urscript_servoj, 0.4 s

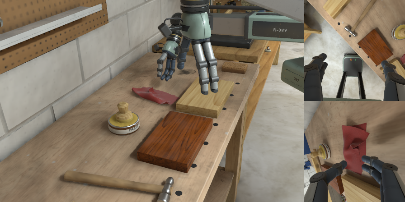R joints 53 87 178 39 -88 88, 531 -553 73, 50 39 -78, -62 -47 -63, 34, tips 0 -26 145, 12 25 146, -12 25 146. L joints -16 113 267 0 -113 106, 658 -6 314, 0 0 -100, 0 -100 0, 126, tips 0 75 145, 12 -74 147, -12 -74 147. Torso joints 664. Camera 969 612 615, -28 -84 -47, -94 34 -5
servoj([0.9236, 1.5203, 0.178, 0.6807, -1.5410, 1.5318]) # right
rq_move(186) # right
set_thumb([0.000, -0.026, 0.145]) # right
set_index([0.012, 0.025, 0.146]) # right
set_middle([-0.012, 0.025, 0.146]) # right
servoj([-0.2810, 1.9672, 0.267, -0.0006, -1.9676, 1.8515]) # left
rq_move(0) # left
set_thumb([0.000, 0.075, 0.145]) # left
set_index([0.012, -0.074, 0.147]) # left
set_middle([-0.012, -0.074, 0.147]) # left
set_torso([0.664])

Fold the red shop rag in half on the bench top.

servoj([0.9152, 1.5272, 0.181, 0.6547, -1.5512, 1.4908]) # right
rq_move(158) # right
set_thumb([0.000, -0.038, 0.145]) # right
set_index([0.012, 0.037, 0.146]) # right
set_middle([-0.012, 0.037, 0.146]) # right
